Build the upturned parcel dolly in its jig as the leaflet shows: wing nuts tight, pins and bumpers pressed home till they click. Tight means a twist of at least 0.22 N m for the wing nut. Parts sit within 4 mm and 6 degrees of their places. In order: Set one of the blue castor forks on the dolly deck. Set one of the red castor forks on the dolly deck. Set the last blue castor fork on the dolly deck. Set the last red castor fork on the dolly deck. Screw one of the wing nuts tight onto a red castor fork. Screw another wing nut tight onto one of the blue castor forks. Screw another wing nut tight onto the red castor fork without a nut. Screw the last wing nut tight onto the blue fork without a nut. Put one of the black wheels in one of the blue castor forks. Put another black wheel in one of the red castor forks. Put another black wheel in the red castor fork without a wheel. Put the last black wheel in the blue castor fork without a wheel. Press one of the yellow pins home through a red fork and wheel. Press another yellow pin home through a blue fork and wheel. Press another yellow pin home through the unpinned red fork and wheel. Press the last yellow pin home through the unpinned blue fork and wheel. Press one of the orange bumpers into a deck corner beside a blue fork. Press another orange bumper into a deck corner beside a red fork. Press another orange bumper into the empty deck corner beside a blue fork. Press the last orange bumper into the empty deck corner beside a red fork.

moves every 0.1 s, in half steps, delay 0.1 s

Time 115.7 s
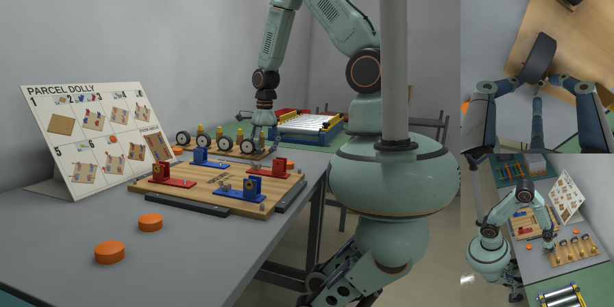C514 R531571557499600500545500589046t500469646i527515647m473516647e553428532

R500508500
R500506500t500504500i495497500m505497500
Rt500504500i495497500m505497500
R499502502t500504500i495497500m505497500
Rt500504501i495497500m505497500
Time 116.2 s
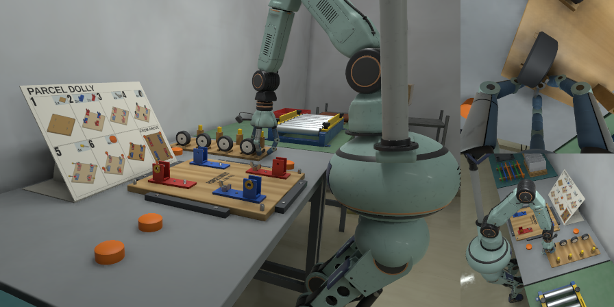C514 R531572557499600500545500589035t500474646i522513647m479512647e552429532

Rt500504500i495497499m505497499
Rt500505500i494497499m501499499
Rt500506499i494497499
R498502501t500505500
Rt500505500i495497500
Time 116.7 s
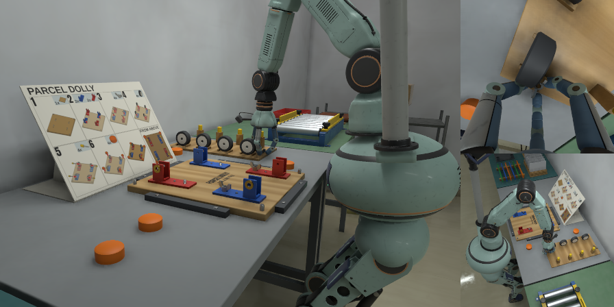C514 R531573558499600500545500589024t500481647i517510647m482510647e552429533

Rt500504500i495497500m501500500
Rt500505500i495497500
Rt500501500i498498499
Rt500503498i494496496m505497498
R501500498t500506496i490493494m509495496
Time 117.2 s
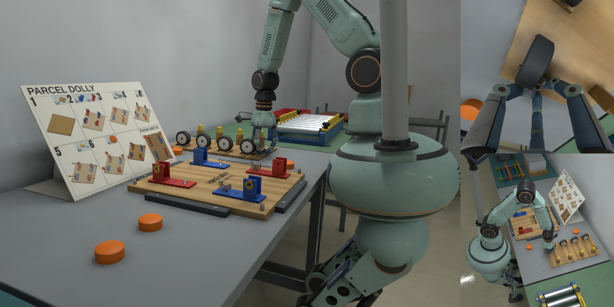C514 R530572558499600500545500589019t500486647i514509648m482510647e552429533

R500486500t500509495i488492493m511494494
R498468501500498500500t500508496i490492494m507496496
R498442499501496502500t500508496i492491495m504498498
R494422493501494502500m503498499
R487422477500488500500i492490495
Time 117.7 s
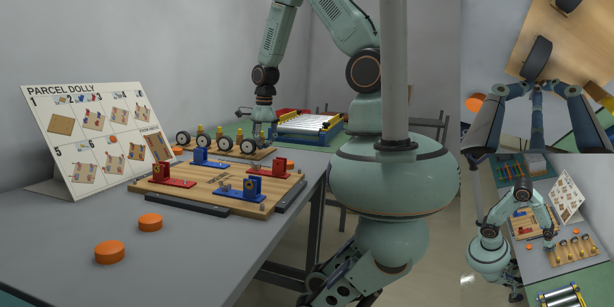C514 R530565558499600500544500590011t500486646i511509646m489506643e556425529

R474434456499482498500
R456462430499476498500
R444488410499472498500
R439504399498472501500
R437510394498472501500i493489495
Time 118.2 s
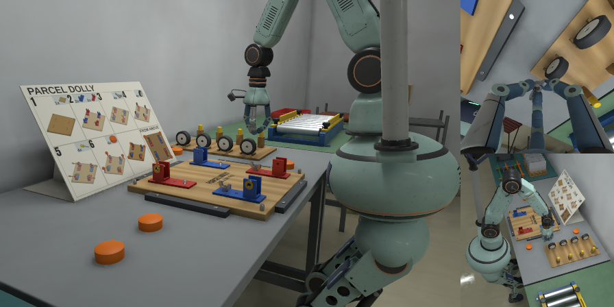C514 R521552543499600501526499596011t500486646i511509646m489506644e561417515

R434514390498470501500
R432514391498470501500
R431514389498470501500
R434514390498470501500
R433514388498470501500
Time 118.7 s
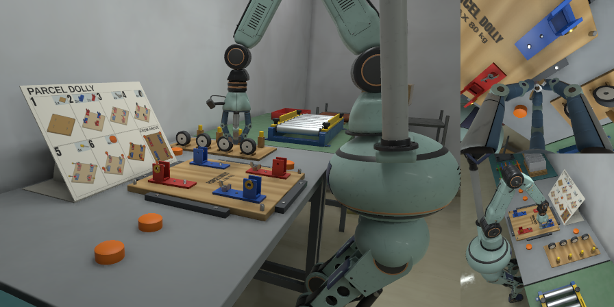C514 R504555514500600501499499600011t500486646i512508646m489506644e552419505

R433516388498470501500
R431516389498470501500
R432514391498472501500i493489494m501498499
R434514392498472501500
R438518395498472501500
